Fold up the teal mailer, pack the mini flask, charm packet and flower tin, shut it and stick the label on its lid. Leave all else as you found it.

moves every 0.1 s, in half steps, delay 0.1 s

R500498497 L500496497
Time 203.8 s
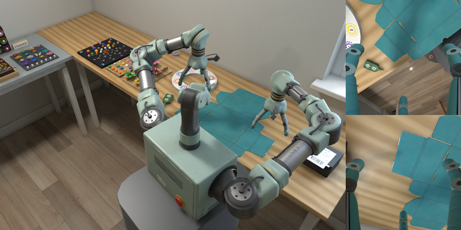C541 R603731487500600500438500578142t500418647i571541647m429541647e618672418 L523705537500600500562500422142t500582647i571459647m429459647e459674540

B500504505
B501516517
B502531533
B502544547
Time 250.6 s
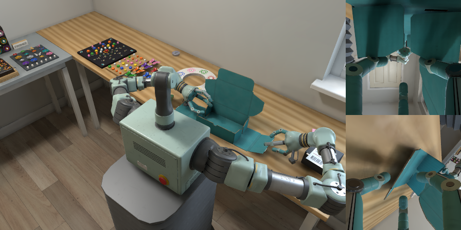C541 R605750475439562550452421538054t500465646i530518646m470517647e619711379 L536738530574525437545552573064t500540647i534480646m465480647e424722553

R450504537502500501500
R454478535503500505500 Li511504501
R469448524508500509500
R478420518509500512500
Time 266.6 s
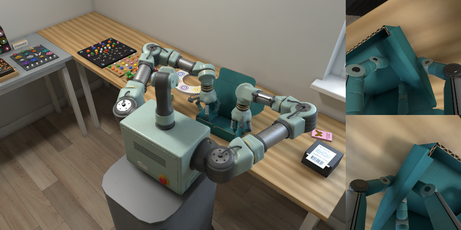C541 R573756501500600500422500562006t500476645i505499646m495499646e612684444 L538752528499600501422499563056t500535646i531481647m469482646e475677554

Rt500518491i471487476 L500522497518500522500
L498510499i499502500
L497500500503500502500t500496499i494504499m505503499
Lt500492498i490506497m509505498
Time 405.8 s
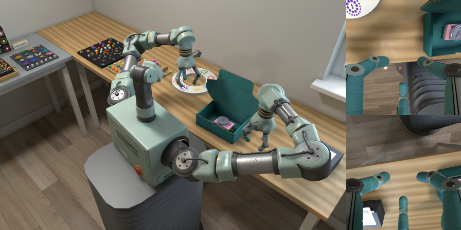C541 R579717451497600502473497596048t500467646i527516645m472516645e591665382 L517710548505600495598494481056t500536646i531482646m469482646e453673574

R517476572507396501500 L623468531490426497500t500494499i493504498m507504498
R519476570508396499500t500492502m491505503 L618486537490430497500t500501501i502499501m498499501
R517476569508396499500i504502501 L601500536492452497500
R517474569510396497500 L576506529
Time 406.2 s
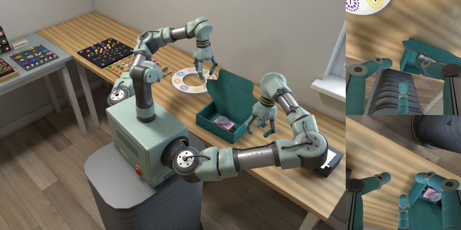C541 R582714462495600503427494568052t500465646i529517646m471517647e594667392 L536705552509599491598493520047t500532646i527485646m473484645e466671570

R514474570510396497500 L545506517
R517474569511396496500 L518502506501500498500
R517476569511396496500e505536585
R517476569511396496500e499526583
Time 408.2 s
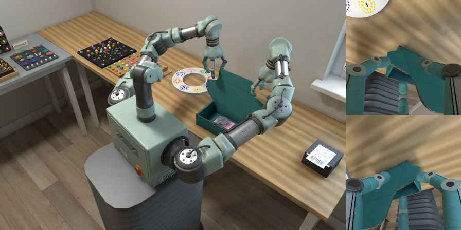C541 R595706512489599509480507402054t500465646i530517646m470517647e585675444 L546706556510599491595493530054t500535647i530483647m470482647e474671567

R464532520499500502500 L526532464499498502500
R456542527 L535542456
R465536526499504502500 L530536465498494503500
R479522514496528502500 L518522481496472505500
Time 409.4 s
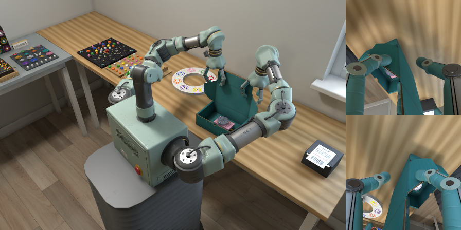C541 R586714514495599513421504439054t500465646i533514647m472521647e588676440 L549713548513599497551496586054t500535647i533486647m472480647e479681567

R465498496508526493500i496505500m497495500 L500498464508474493500m497505500
R452502490514492485500m497495500 L497500452517508488500i496494499
R442504483521460476500i495506500m496496500 L491502440526540483500m497504500
R440508476521438473500i495506499m497497500 L483506438529562482500i495494499
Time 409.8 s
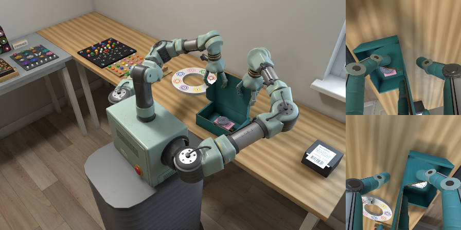C541 R580714513504598521418515445055t500465646i533517647m470516646e590675434 L549714541520598507545485588055t500535647i533483647m470485646e480682567

R449510471518432474500i494505499m499500500 L478510444528568487500i494495500m499500500
R455514470511432476500i494504499m501502500 L476514453527568491500i493497499m500497500
R459516468511436476500i493502499m501503500 L473516456525564491500i493498499m501497500e485514509
R460524461519448482500m501502500 L466522456521552483500i493500499e475532516
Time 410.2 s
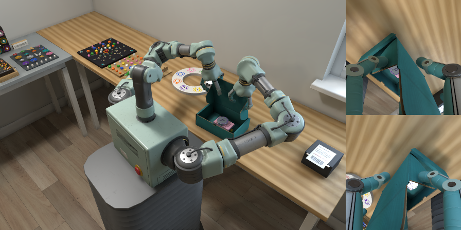C541 R573716509509595531445530422056t500465646i532520647m469516647e593680430 L546715533530595513570469564056t500535647i532479647m469484647e478683568

R459532452530462491500i493500499 L457530454512538471500i493501499e463560522
R461540446534464509500i493499499 L451540456497536465500i493502499
R468544444533458523500 L450546461480542464500i493503500
R476550446531444535500i494498499 L449550471469558465500i494503500
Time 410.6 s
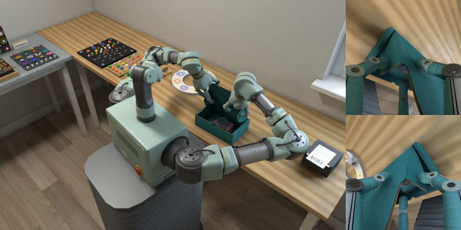C541 R566721502502588548466545418055t500465646i530521646m470517647e597693420 L539721526547588508578454543055t500535647i530480646m470483647e472690571

R484550452532436537500i495497499e484662404 L452550480466564466500i495503500
R492534465525452527500t500501500i496497500 L466536488475550473500i497503499
R496516482515474514500i497497500 L481516492
Rt500502500i498497500 Li499503499
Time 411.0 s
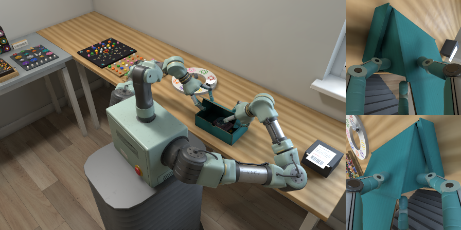C541 R563729495470576557483554418054t500464647i527519646m470517647e596718404 L532728522560577476580446526053t500536647i527481646m470483647e450713575

Ri499497500 Lt500498499i500503500
Ri500497500 Lt500497499i501503500
R501498498t500498500i504499500m496502500
R514494485t500488500i514504500m489506500 Li501503500
R531488471t500477499i523510499m483510500 Lt500497499i501503500
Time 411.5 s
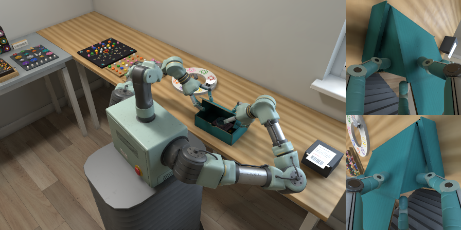C541 R563729494468576557484555418055t500463647i528518647m469518647e595720402 L532728522560576475580445526054t500536647i528482646m470483647e447715575

R554482454t500476499i527514499m480512500 Li501503500
R566474445t500485500i516510500 Li501502500
R552450457494504501500i506505500 Lt500497499i501502500
R524424479487508500500t500499500i500501500 Li501502500
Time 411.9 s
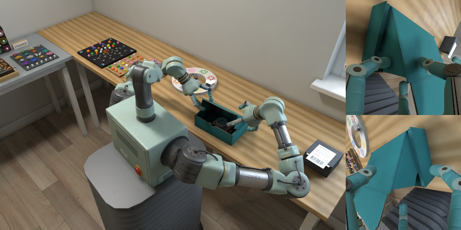C541 R570727488468576557484555418107t500438646i555531646m449530647e595718395 L532728522560576475580445526054t500536646i529483646m470483647e447715575

R499406502474518497500 Lt500496500
R482406514462528496500
R466416527457536494500
R450428537455540493500
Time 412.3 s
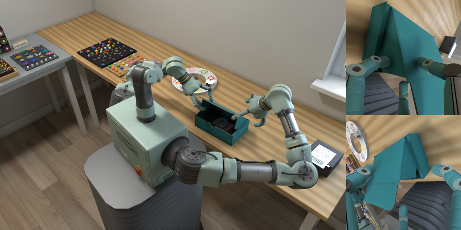C541 R573713486473583550477545414110t500437646i555532647m446531647e598701398 L532728522560576475580445525054t500535647i531483646m470483647e448715575

R437440547456542491500
R431450553459544488500 Li500501500
R428468556461544485500
R430488557462544483500
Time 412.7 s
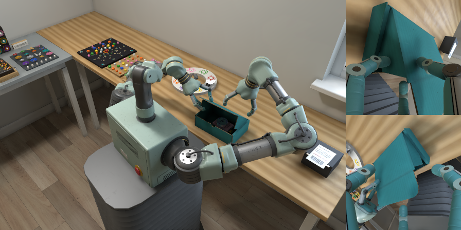C541 R564703493488594531457523413110t500437646i555532647m446531647e595675415 L532728522560576475580445525054t500535647i531483646m470483647e448715575

R430510560465542483500
R433524559470538484500
R441526550481526488500 Lt500496499
R454526535 Li499501500
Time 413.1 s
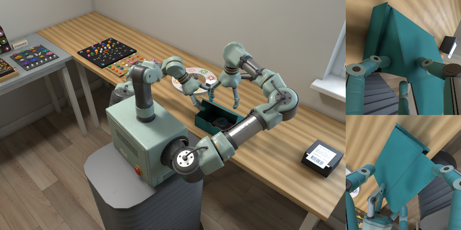C541 R553703503503599510437510423110t500437646i555532647m446531647e583657436 L532728522560576475580445525055t500535647i531483646m470483647e448715575

R469532514
R481540495 Lt500497499
R489534489502500501500
Li498501500
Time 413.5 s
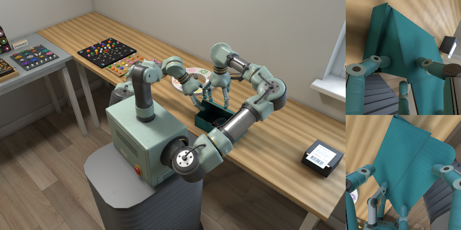C541 R546709508506600506433509426110t500437646i555532647m446531647e579657444 L532728522560576475580445526054t500534647i531483647m470483647e448715575

Lt500501500
Li498501500
Rm499500500 Lt500502501i498501500
L498496499
Rm499501500 L484492510t500501500
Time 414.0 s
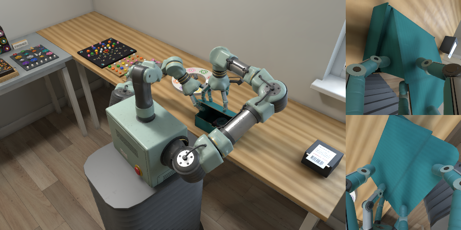C541 R545711507506600506433509426110t500437646i555531646m446531647e579658444 L532728522560576475580445525054t500534647i531482647m470483647e447715575

R497502495 L467488525
R491518485 L447482548
R483536476 L445476564i501500500
R479552468 L484458576499496512500
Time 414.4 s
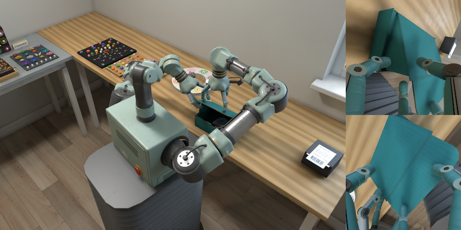C541 R545712506506600506433509426110t500437646i555531646m445531647e580659444 L528727526560576475580445525053t500535646i529483647m470483647e440714575

R477556467 L538442578494488523500i501499500
R482556471501500498500 L589450565490478545500
R489556476502500497500 L612476545487468561500
R488554480 L625514519492460572500
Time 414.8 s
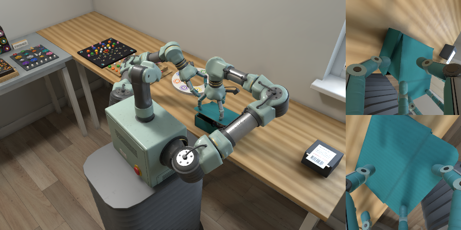C541 R541723501506600507433509426110t500437646i554531646m444532647e583665443 L532719541549584475585460534054t500535646i530482647m470483647e451702576

R485552480505500497500 L630538500496456573500
R487546485507500495500m502501500e508540509 L624552488504458566500
R491540488508500493500 L614554488507460559500
R493536492508500493500 L601558488509462553500
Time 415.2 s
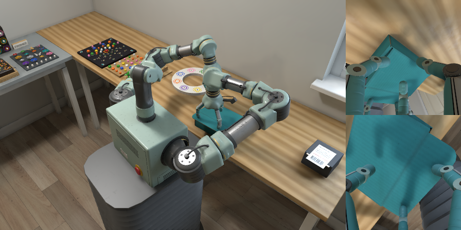C541 R539732499509599510433513427110t500437646i554531646m445532646e584671444 L553726542515597480583498556054t500535646i530482647m470483647e483691567

R495538493509500492500m501500500 L588574485512464550500
R495536493509500492500 L566586481511470541500
R497524495 L533586480509480525500
R497514498507500495500 L505570484
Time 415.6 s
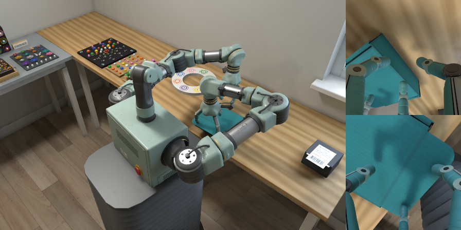C541 R539738498513598514434519427110t500437646i554531646m446532646e584674445 L566737540492599486570516570054t500535646i530482647m470483647e501688554

R496518499509500492500m500499500 L488540486502498501500
R496528499515500487500 L484516485
R498532499519500482500
R502528501523500480500
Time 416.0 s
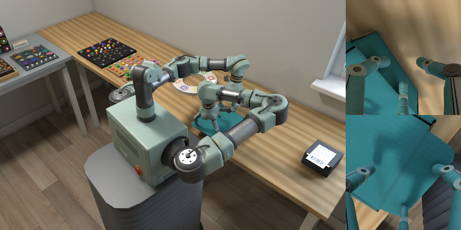C541 R538741498517597519435525428110t500437646i555532646m446532646e584675446 L566746537488598487566518573054t500535646i530482647m470483647e503694552

R505524507524500479500i499500501
R505518507522500482500m499499501
R503512505
R500496500i499499501
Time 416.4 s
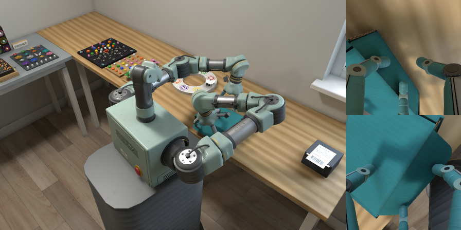C541 R539745499528591531439542433111t500437646i555532646m446532646e583677449 L566746537488598487566518573054t500535646i530483647m470483647e503694552

R495470493501500498500
R490442490499500502500i498498500m501499500e498460486
R490416490498500503500m501498500
R492402491498500503500i498498500 Li500499499
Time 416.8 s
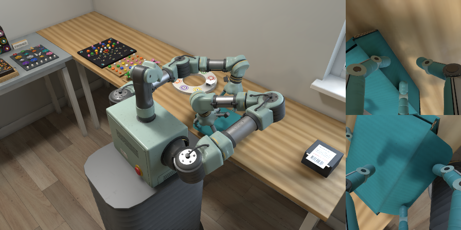C541 R539742498529590533440544434111t500437646i555533647m444532647e582673449 L566746537488598487566518573054t500535646i531483647m470483646e503694552

R495396493496500502500m501500500
R492408491496500502500i500501500 Lm500499500
R479438478i501501500 Li500499500
R472468471
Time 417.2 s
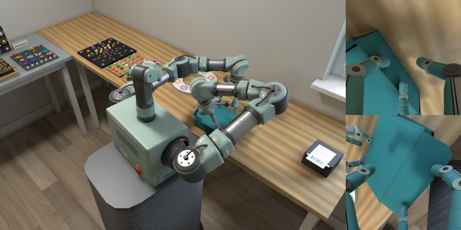C541 R538725497528591531439542433109t500437646i554531647m445531647e580659444 L566746537488598487566518573054t500535646i530483646m470483646e503694552

R477490474
hold
Li500500501
hold
